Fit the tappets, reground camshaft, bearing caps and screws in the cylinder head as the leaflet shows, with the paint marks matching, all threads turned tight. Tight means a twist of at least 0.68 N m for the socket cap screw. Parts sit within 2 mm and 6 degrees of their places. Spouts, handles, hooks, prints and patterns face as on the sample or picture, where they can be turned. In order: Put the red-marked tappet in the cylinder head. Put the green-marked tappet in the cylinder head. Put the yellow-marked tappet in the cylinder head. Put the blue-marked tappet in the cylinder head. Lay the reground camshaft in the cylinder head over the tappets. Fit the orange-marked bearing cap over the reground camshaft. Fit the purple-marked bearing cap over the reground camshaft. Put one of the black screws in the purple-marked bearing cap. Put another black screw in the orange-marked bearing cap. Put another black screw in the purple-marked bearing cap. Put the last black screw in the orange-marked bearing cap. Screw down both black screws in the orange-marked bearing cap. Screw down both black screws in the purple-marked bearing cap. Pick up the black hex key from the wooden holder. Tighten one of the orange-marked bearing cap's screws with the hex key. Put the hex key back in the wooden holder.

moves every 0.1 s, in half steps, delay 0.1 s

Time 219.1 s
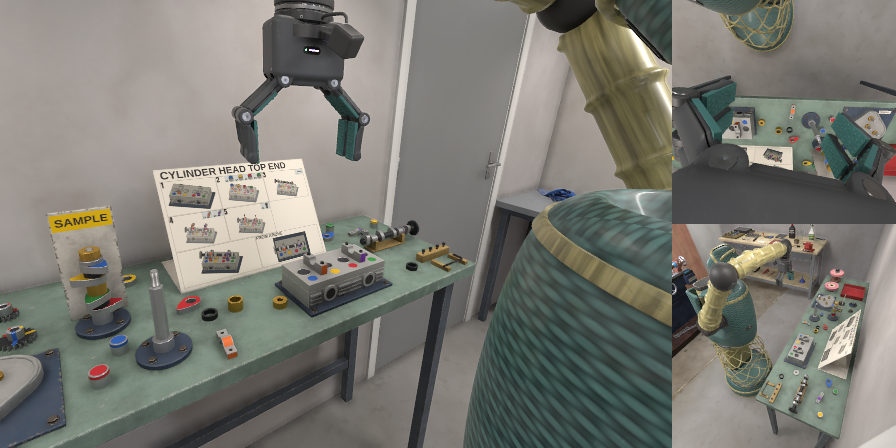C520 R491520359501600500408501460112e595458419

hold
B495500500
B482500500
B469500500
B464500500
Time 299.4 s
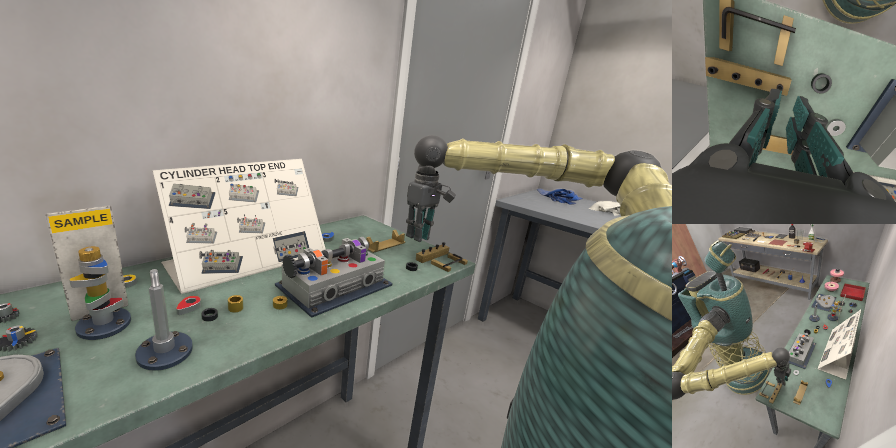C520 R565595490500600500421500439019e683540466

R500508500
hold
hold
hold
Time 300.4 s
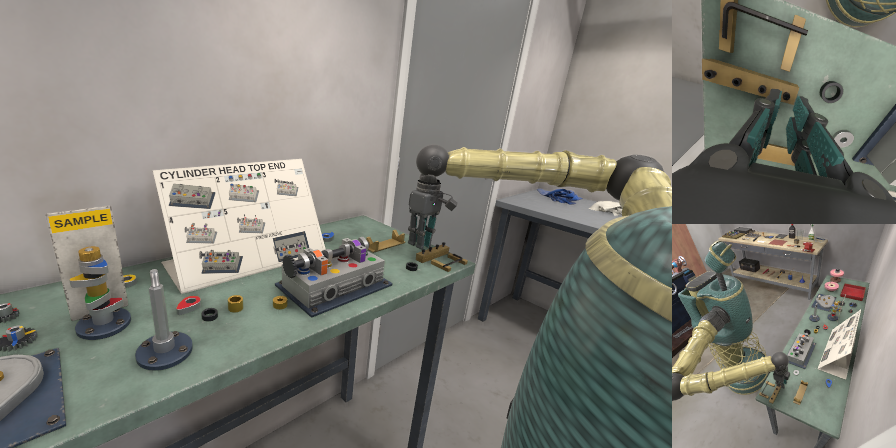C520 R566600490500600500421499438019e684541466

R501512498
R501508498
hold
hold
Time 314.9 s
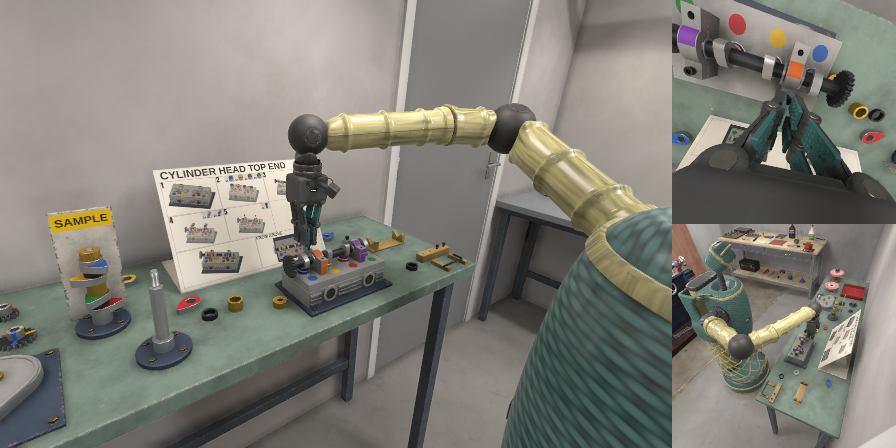C520 R486582444500600500421500438007e603516469

R500510500
R501508498
hold
hold
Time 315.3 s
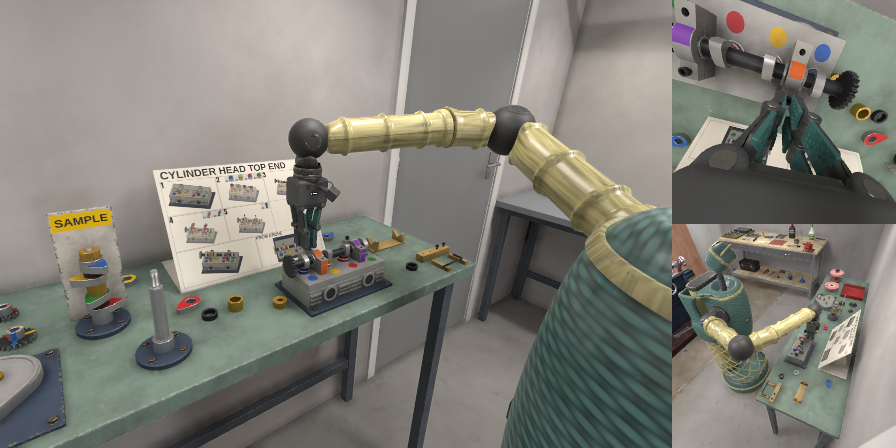C520 R486583444500600500421500439007e604517469

R501500498
hold
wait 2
R501500498500500500511
hold
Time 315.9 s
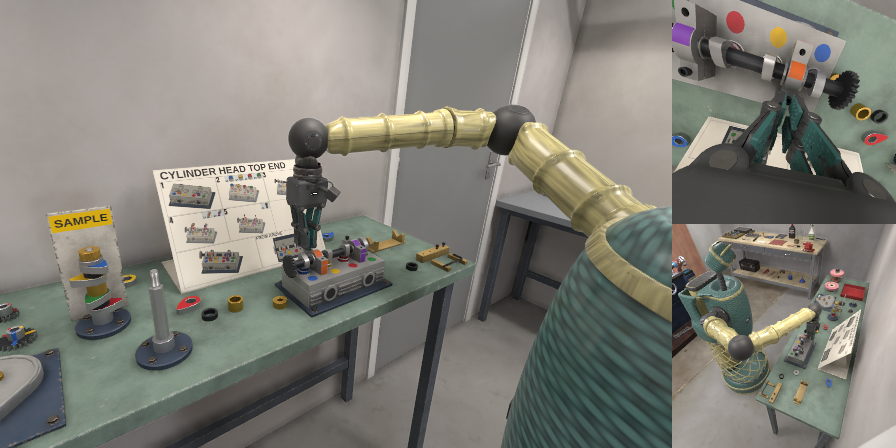C520 R486583444500600500421500439007e604517469

hold
R498500499
hold
hold
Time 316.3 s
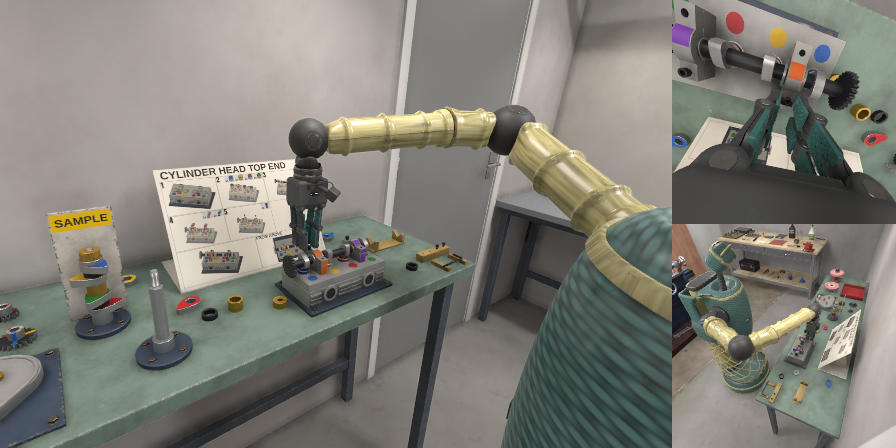C520 R486583444500600500421500439019e603517469

hold
R513480505500506500500
R529464514500516500500
R556468528500538500500
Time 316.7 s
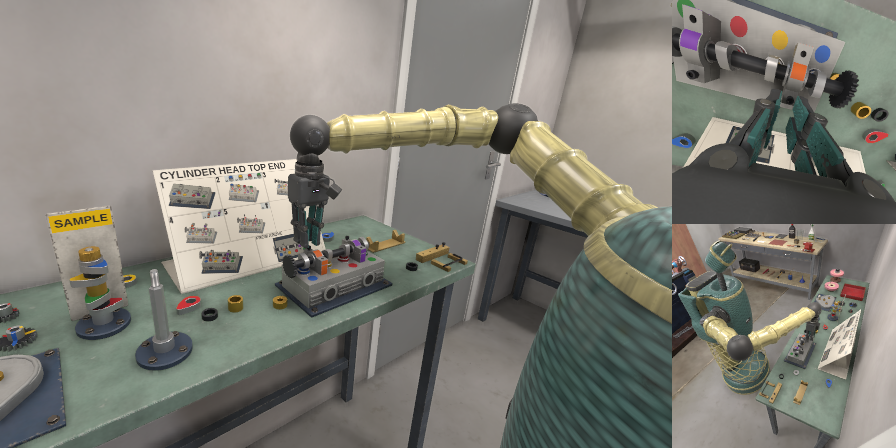C520 R489579445500600500418500443019e607515469

R579484539498558499500
R589496546498570499500
R589502546500576500500
R584504544500578500500
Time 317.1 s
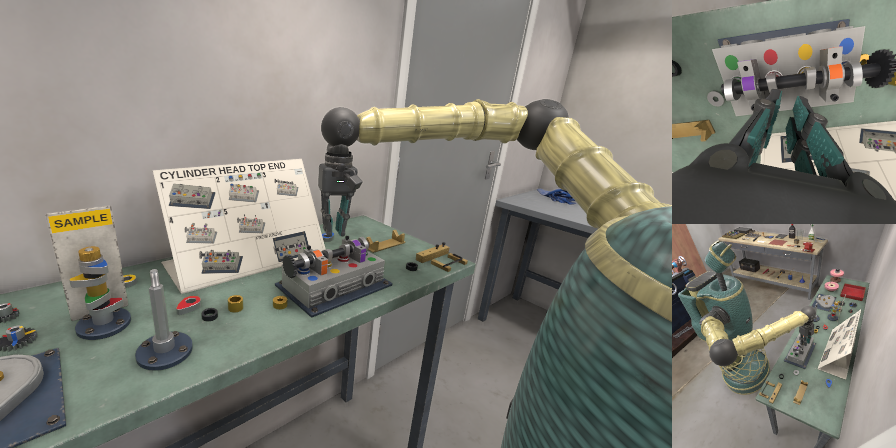C520 R508578455499600500400499491019e627512470

R580504542499580497500
R576506540499582497500
R573506539498580499500
R573504537500580500500e575506492
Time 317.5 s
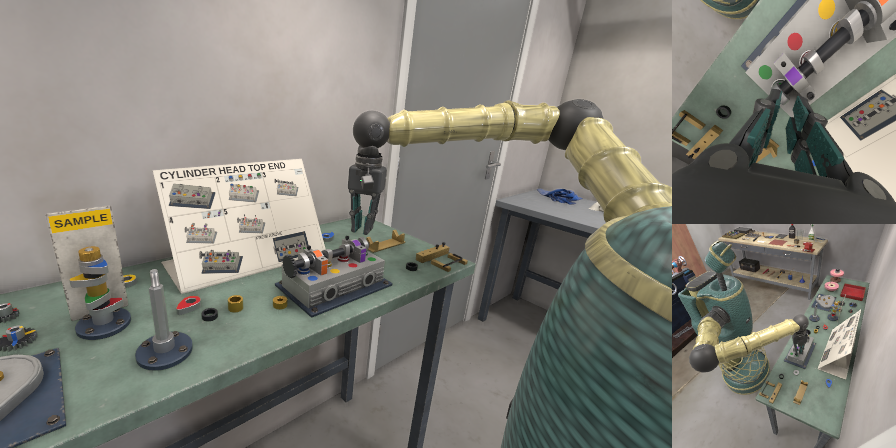C520 R525579464500600500413500550019e645512469

R573504537501580498500e573510491
R572506536499580497500
R572506536498582499500
R573504537500582500500
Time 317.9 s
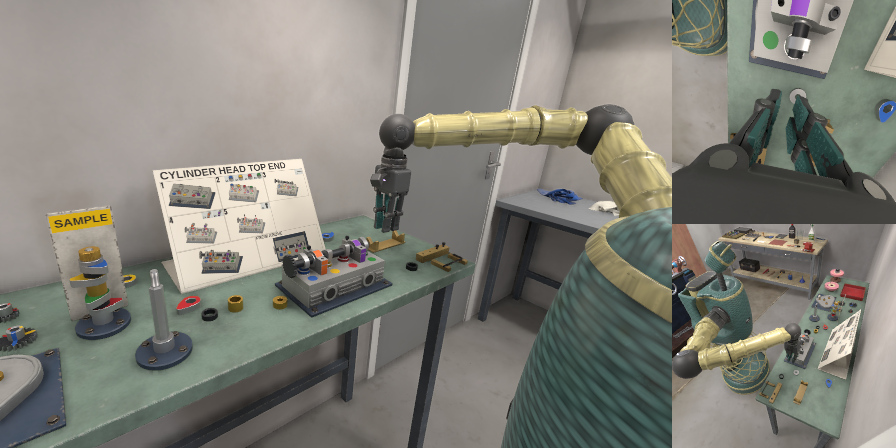C520 R539580471500600500452500588019e657514467

R573504537500580500500
R574506540501580498500
R578506541499580497500
R582506543498580499500e572532482
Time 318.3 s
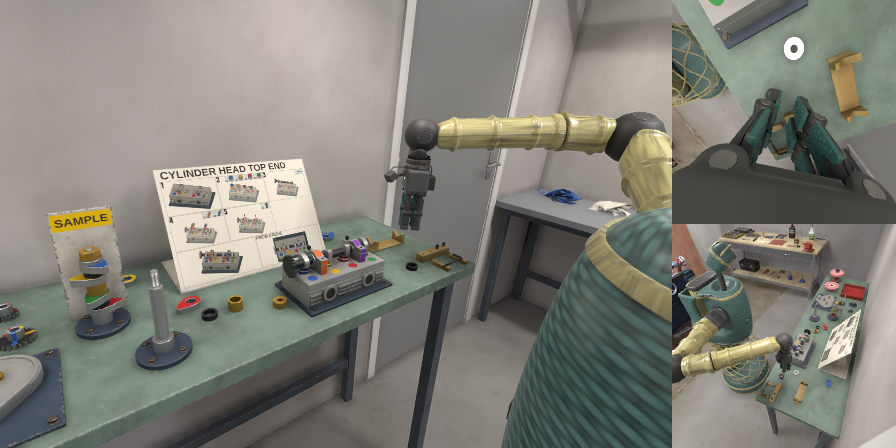C520 R556581479500600500512500599019e673517463

R586508544500580500500e573540481
R587518545501574498500
R582530543501564498500
R564544533501548498500
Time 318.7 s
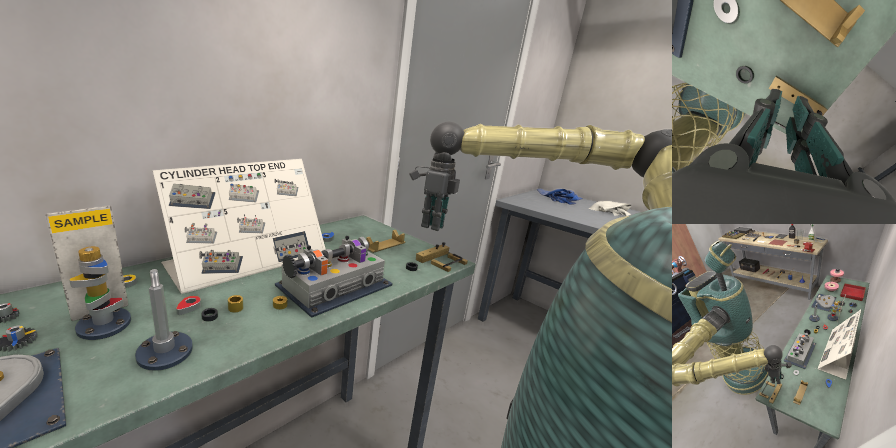C520 R577586490499600500569501573019e693528458

R545556523501530498500
R521552511501514498500
R507542503
R500522500
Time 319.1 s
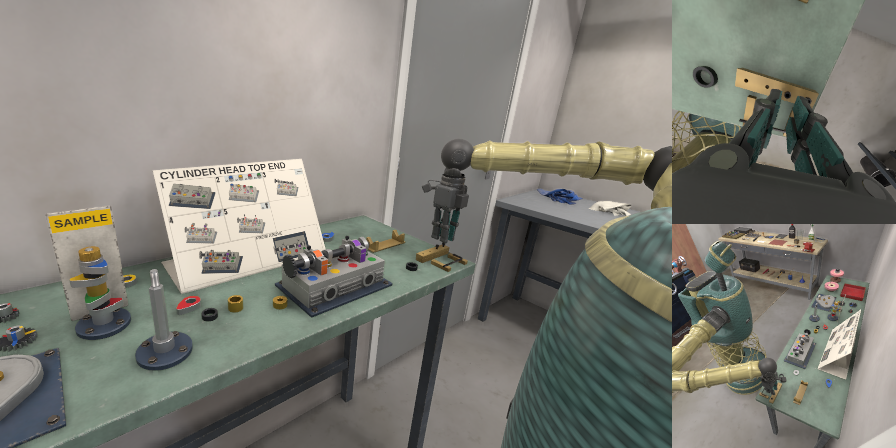C520 R584597494500600500579500562019e698533457

R499508497
hold
hold
R498498499
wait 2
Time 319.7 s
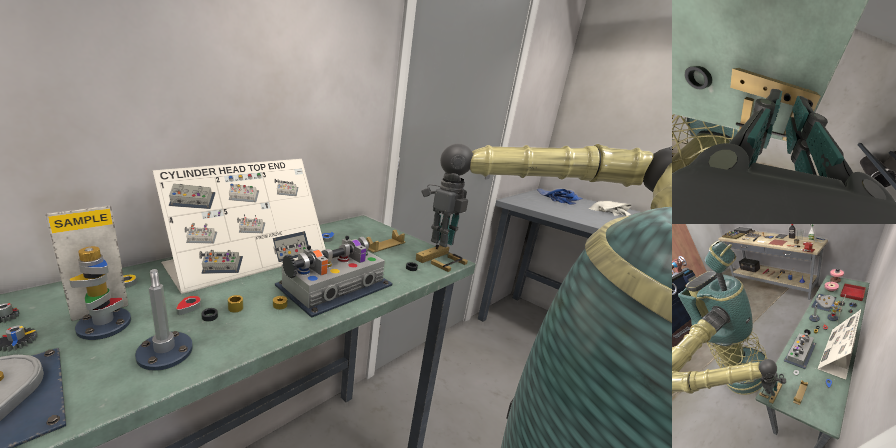C520 R584598494500600500578500562019e698534457

R501506498
R502512496
R502516496
R499516497
R498512499
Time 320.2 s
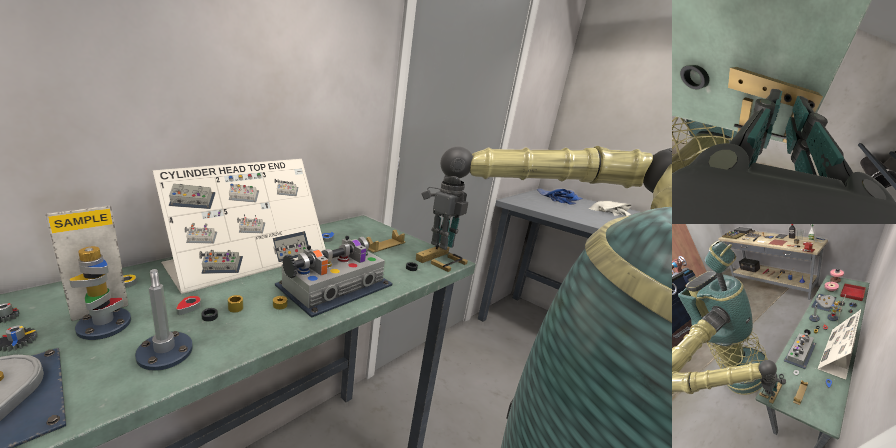C520 R584601493500600500578500562019e698535457

R500506500
R500502500
hold
hold
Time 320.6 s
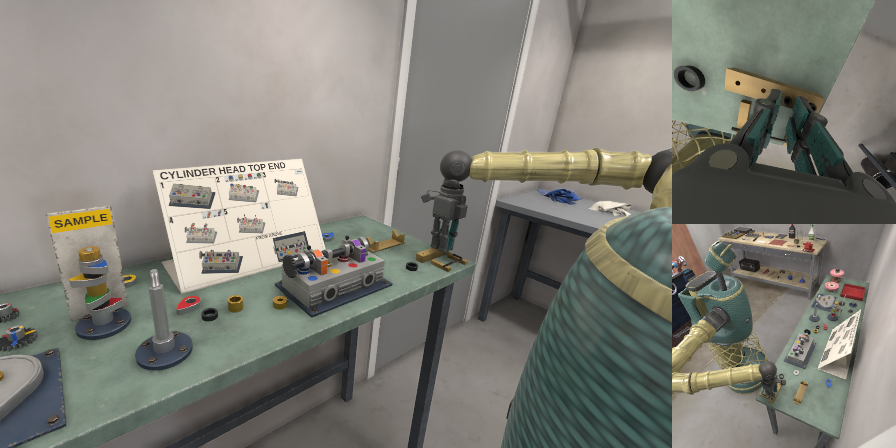C520 R584602493500600500578500562019e698535457

R499500497500502500481
hold
hold
hold
hold
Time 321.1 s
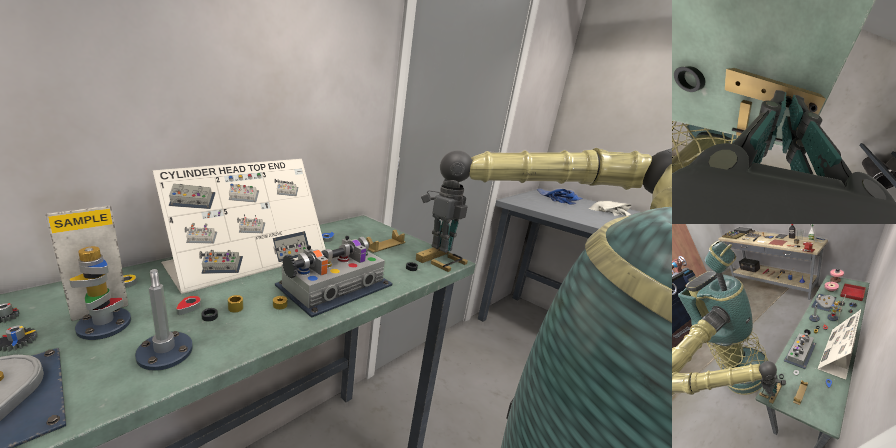C520 R584603493500600500579500562008e698535457

hold
R497472497
R490444492
R469428476
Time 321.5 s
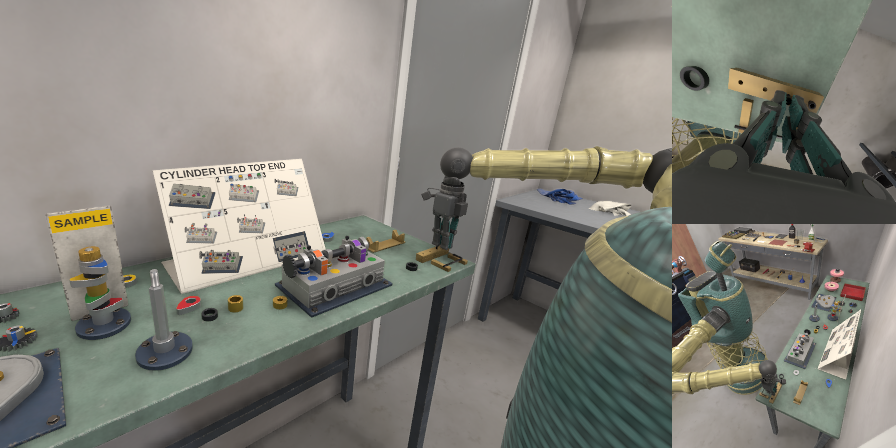C520 R584599493500600500579500561008e698534457

R448430459
R431444447e451452514
R423458440
R420470436
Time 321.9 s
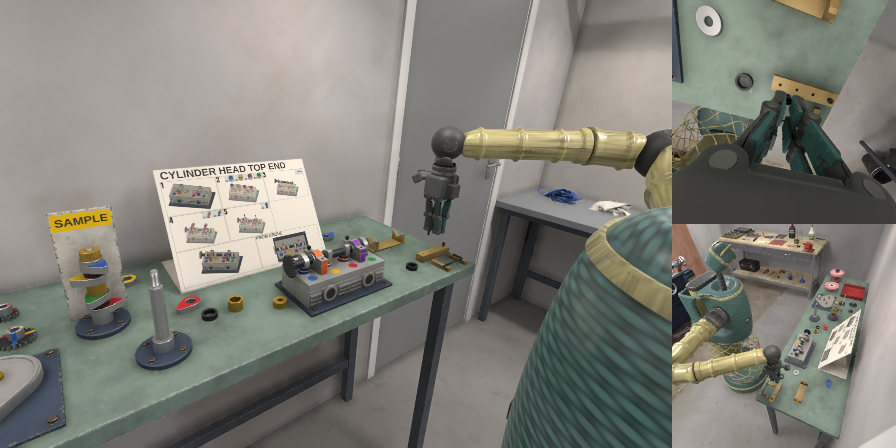C520 R570584482501600500579499561008e687522459

R417474435
R415476434499498502500
R417476435
R418476436e423458507
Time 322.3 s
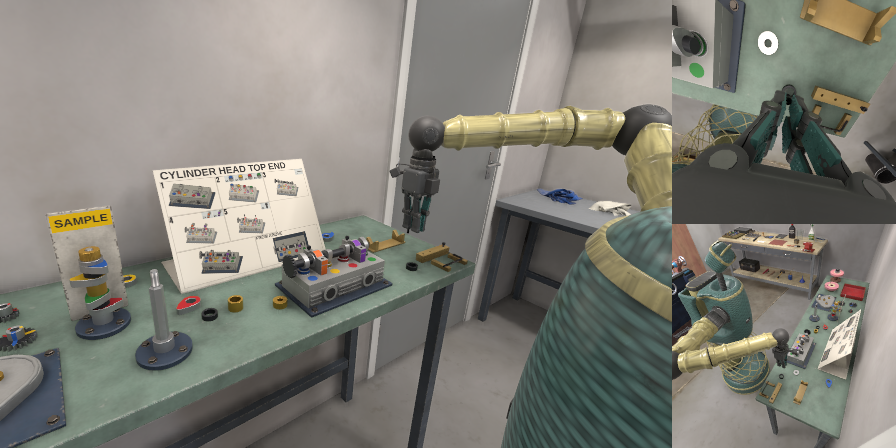C520 R551579468501600500578499562008e671510461

R417476435e420460506
R417478435
R418480436
R423490440
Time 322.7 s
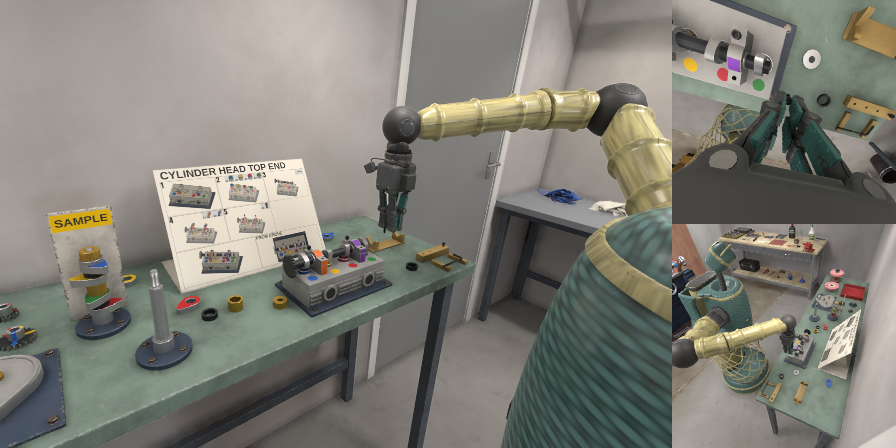C520 R535574456500600500578499562008e657502462

R435502447
R456516466
R477526482
R492522494
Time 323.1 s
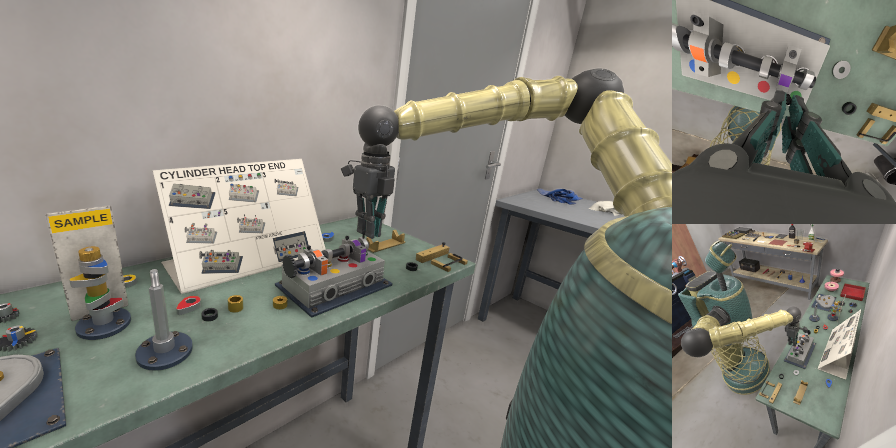C520 R523577446500600500579499562008e640496461

R498514499
hold
R501502498
hold
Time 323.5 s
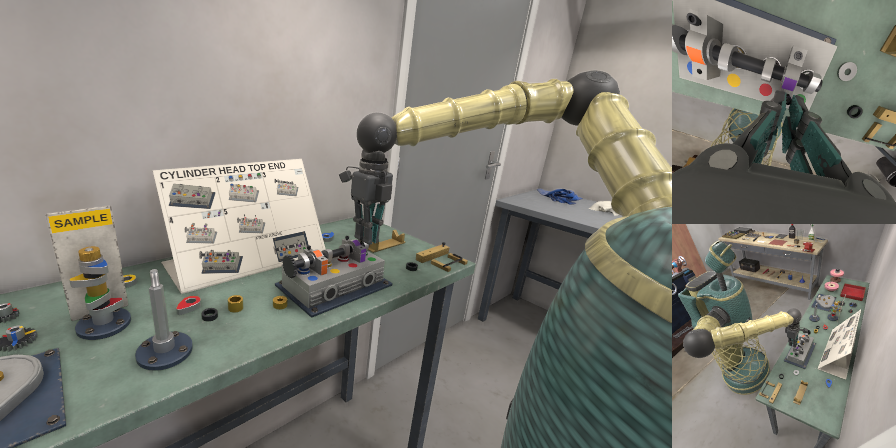C520 R523579446500600500578500562008e639497462

R500500500
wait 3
R499502497
R499504493
R499504491
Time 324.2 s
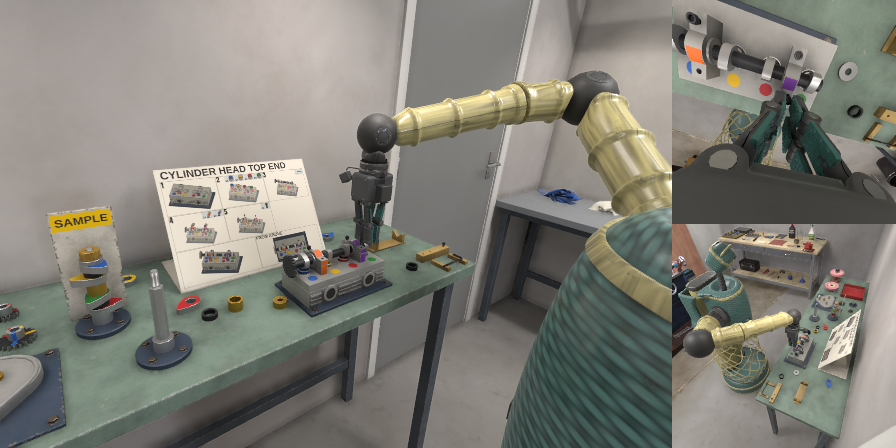C520 R523579445500600500578500562008e639497462

R500506494
R501508498
R500510500
R500510500
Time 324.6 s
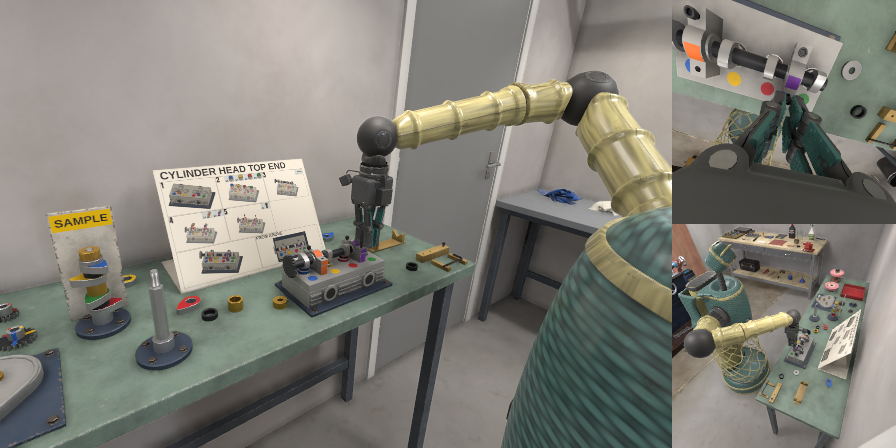C520 R523581445500600500578500562008e639497462

R500508500
R500508500
R500510500
R500508500
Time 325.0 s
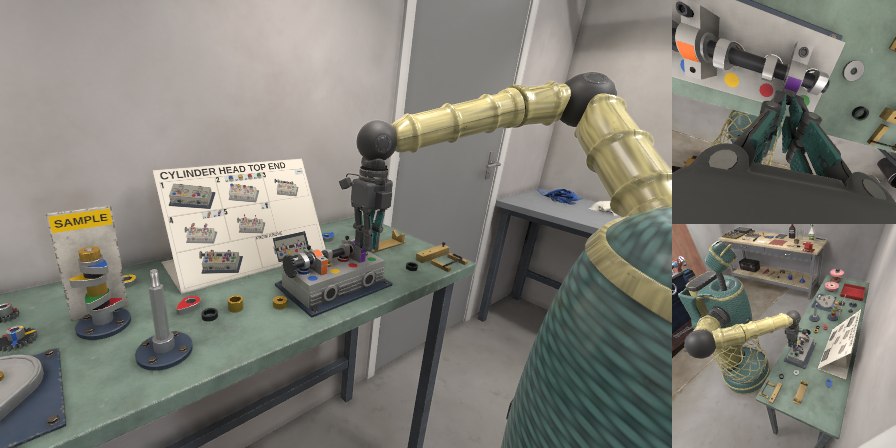C520 R523583445500600500578500562008e638498463

R500504500
hold
hold
R500502500500500500511
hold
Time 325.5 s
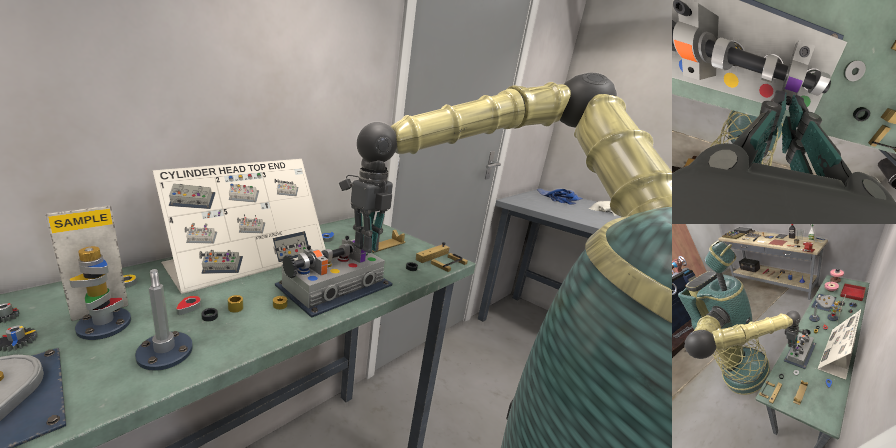C520 R523583445500600500578500562008e639498463

hold
hold
hold
hold
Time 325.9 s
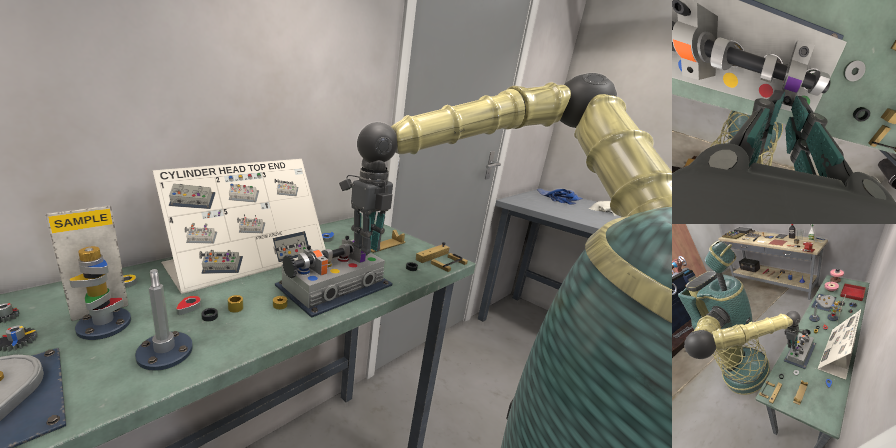C520 R523583445500600500578500562018e639498463

hold
hold
hold
R511480509e519504501
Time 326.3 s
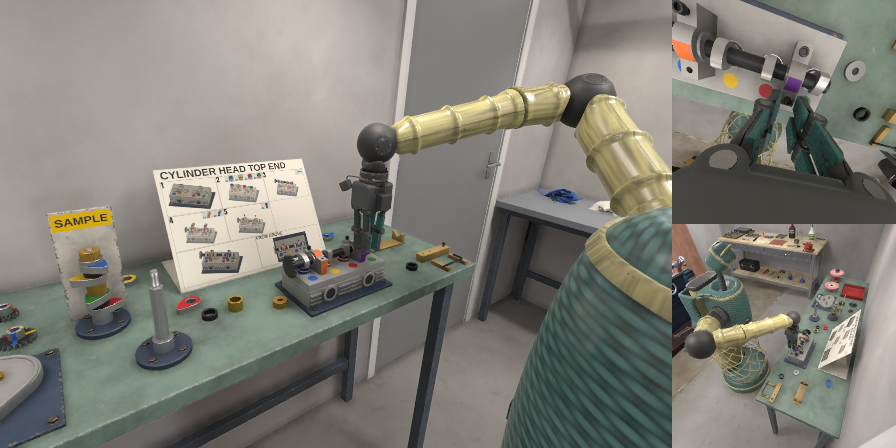C520 R523584445500600500578500562019e639498463

R529464523
R556474543
R575492559
R584508568
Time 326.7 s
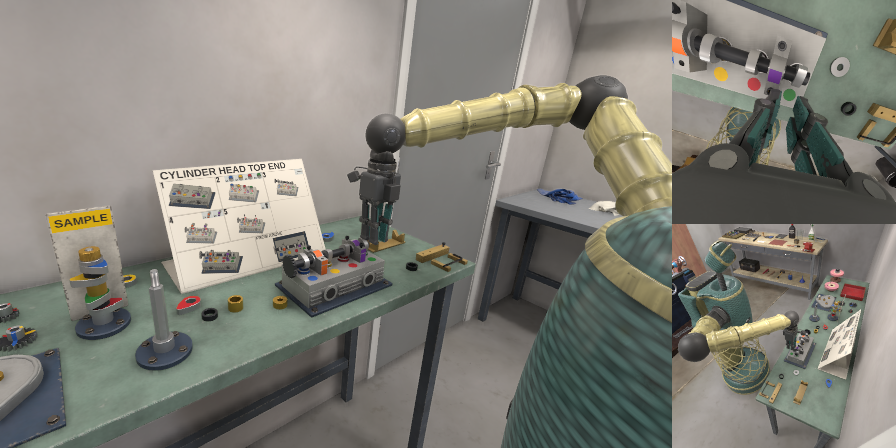C520 R529579450499600500578500562019e647500463

R584514568
R585516566501502498500e585550499
R584518568
R584520568
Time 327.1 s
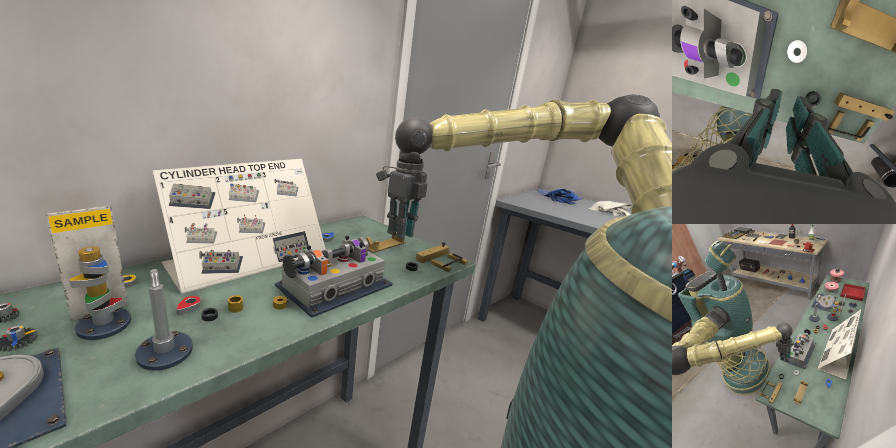C520 R548581465499600500579501562019e668509462

R584518568
R585516566
R584516568
R584518568
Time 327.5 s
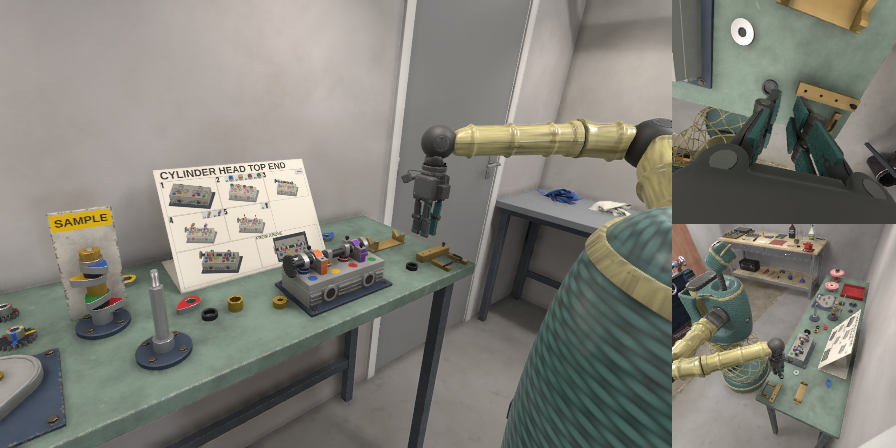C520 R567585480499600499579501561019e686521460

R581522566
R573530559
R562536550
R539538531
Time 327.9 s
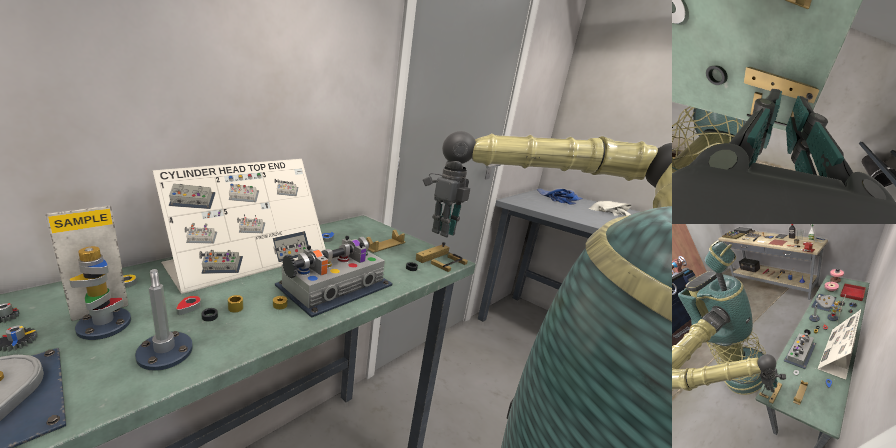C520 R585591494499600499579501561019e699532455

R518538514e512524498
R503522503e501514503
R500506500
hold
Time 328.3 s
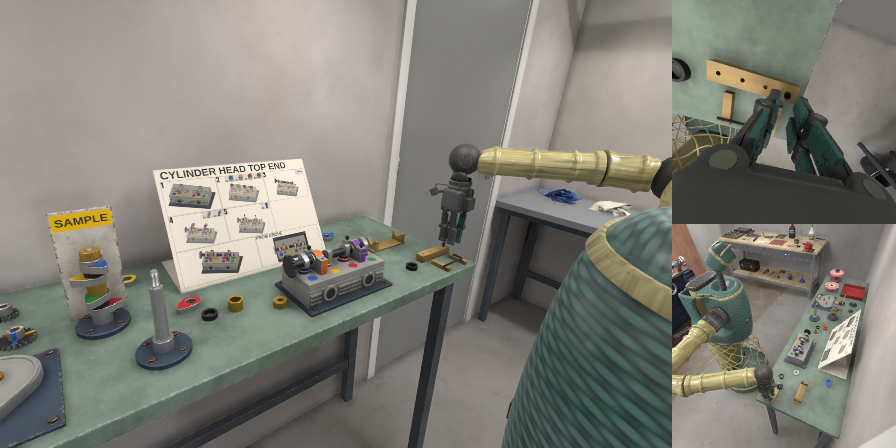C520 R590598498500600500579501562019e703538455

hold
R498500499
hold
hold
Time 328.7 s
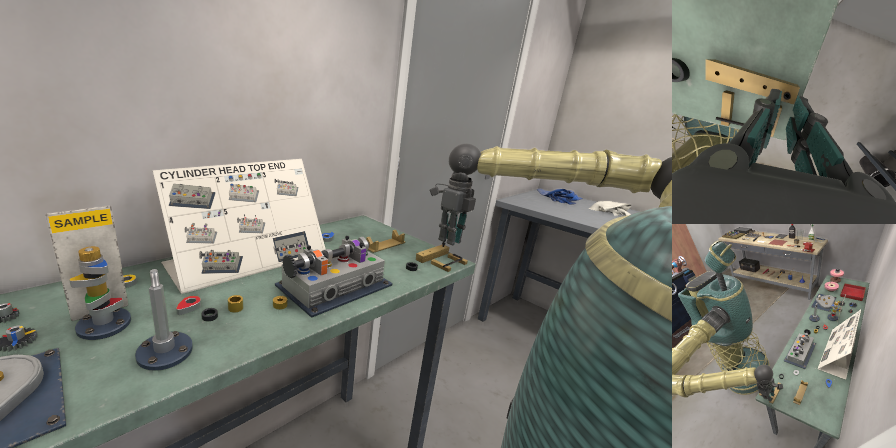C520 R591598498500600500579500562019e703538455

R499506497
R498514499
R498516499
R498514499
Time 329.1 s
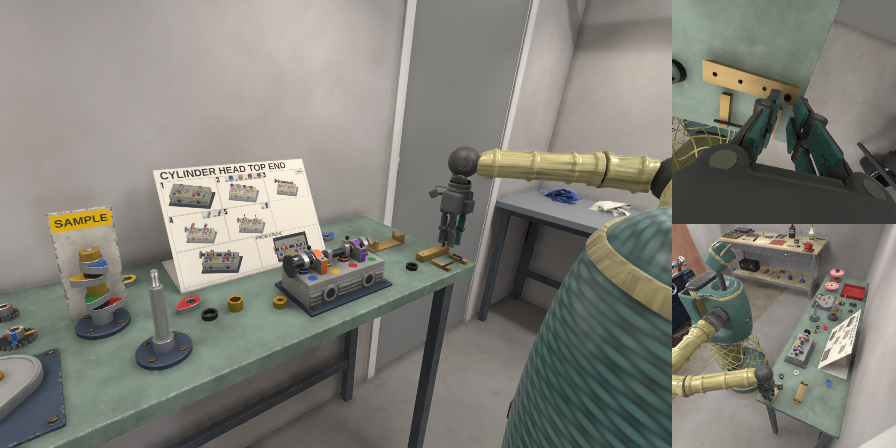C520 R590601498500600500579500562019e702538455

R499510497
R499508497
hold
hold
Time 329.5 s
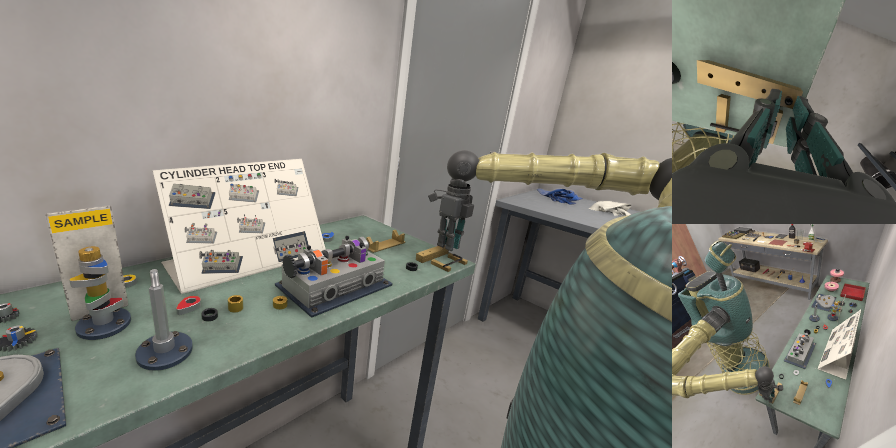C520 R590603498500600500579500562019e702539455

hold
R498498499500500500481
hold
hold
hold
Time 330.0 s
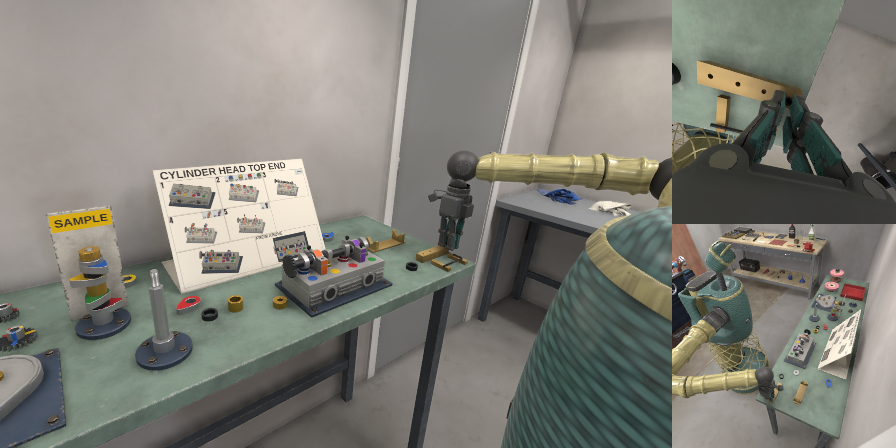C520 R590603498500600500579500562008e702539455

hold
hold
R499470497
R494440493
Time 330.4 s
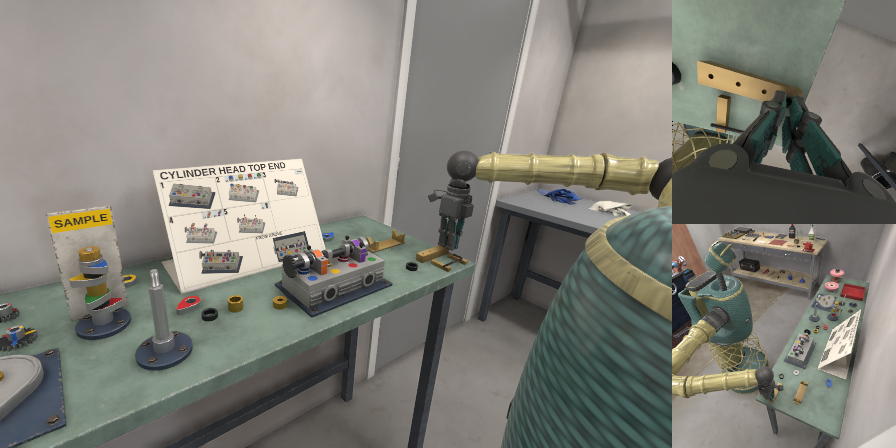C520 R590601498500600500579501562008e702538455

R476422479
R454420464
R433434448
R421456439
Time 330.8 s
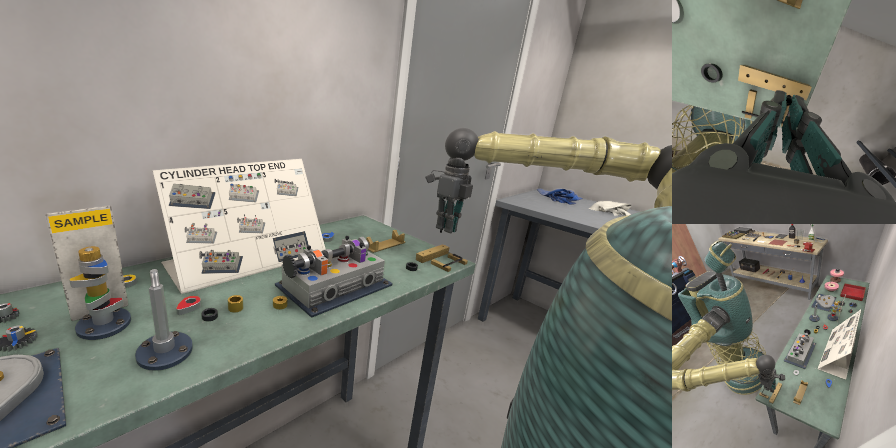C520 R581585491500600500579500561008e696528456

R417472435
R414480432e434452518
R413484429
R413486429
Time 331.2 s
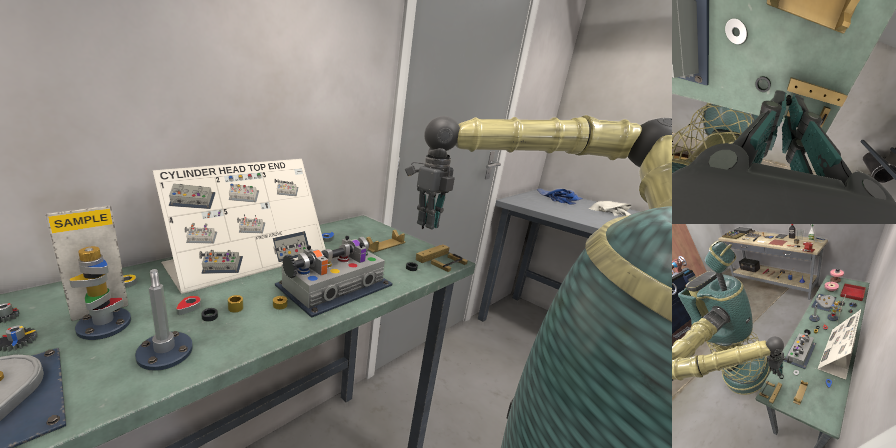C520 R563580476500600500579500561008e681516460

R412484431
R412484431
R412484431e414458508
R414486432
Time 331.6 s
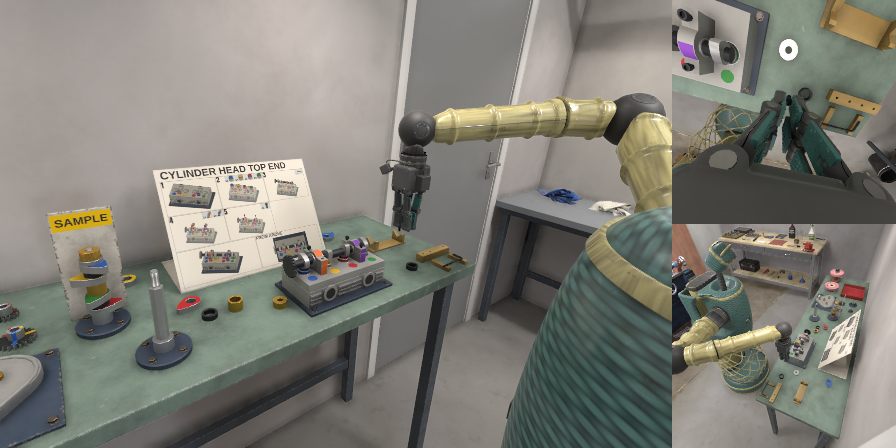C520 R543576461501600501579499561008e663505462

R414486432
R414484432
R412484431
R412486431
